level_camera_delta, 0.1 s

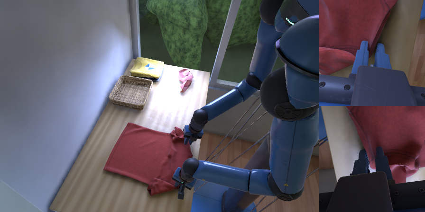R 189 1016 634, -14 99 0, -99 -14 -2, 16. L 126 1015 390, -12 99 7, 86 13 -48, 16. Base. Camera 1036, 2 75 66, 100 -3 0

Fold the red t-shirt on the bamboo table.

R508499499499500497500 L508499496499500498500 B500500500
